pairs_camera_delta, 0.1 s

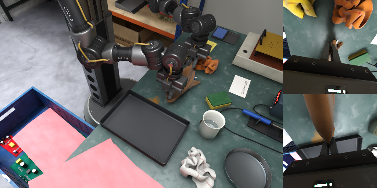R 114 3 827, 0 62 79, 82 45 -35, 6. L 240 -141 939, 0 61 79, 82 45 -35, 8. Base. Camera 741, 0 -61 -79

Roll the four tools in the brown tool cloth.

R: position x=+0 y=-2 z=-4 rotation rx=+0.0 ry=+0.0 rz=+0.0 grip=-1 | L: position x=+0 y=-3 z=-3 grip=+1 | base forward=+0 left=+0 turn_left=+0.0
